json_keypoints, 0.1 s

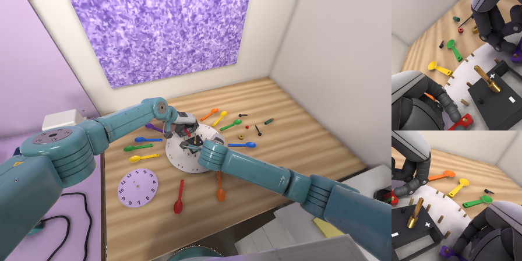R 477 -120 11, 17 15 -97, 74 -67 3, 1, tips 18 34 106, 18 56 108, 6 44 65. L 578 -47 11, 1 -2 -100, -41 91 -2, 0, tips 18 -35 106, 20 -56 108, 6 -44 65. Base. Head -9 51. Camera 136 -12 578, 62 -10 -78, -15 -99 0
{"right": {"points": [456.6, -138.6, 127.9, 469.2, -113.5, 10.7, 484.7, -127.4, 11.3], "thumb": [17.9, 34.2, 106.2], "index": [18.5, 56.1, 108.2], "middle": [6.5, 43.9, 65.5]}, "left": {"points": [577.5, -44.8, 130.9, 574.3, -38.1, 10.7, 582.6, -56.7, 11.2], "thumb": [18.0, -34.6, 106.3], "index": [19.9, -56.3, 107.8], "middle": [6.3, -43.7, 65.5]}, "base": [0.0, 0.0, 0.000], "head": [-0.155, 0.889]}

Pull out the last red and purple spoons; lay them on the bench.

{"right": {"points": [456.5, -138.5, 138.6, 469.6, -113.7, 21.5, 484.4, -127.1, 22.0], "thumb": [17.9, 38.7, 104.2], "index": [19.2, 50.8, 105.4], "middle": [6.5, 44.4, 64.4]}, "left": {"points": [577.6, -44.7, 141.6, 574.4, -38.2, 21.4, 582.6, -56.4, 21.8], "thumb": [18.6, -41.7, 102.7], "index": [20.1, -49.5, 103.3], "middle": [6.3, -43.7, 63.1]}}
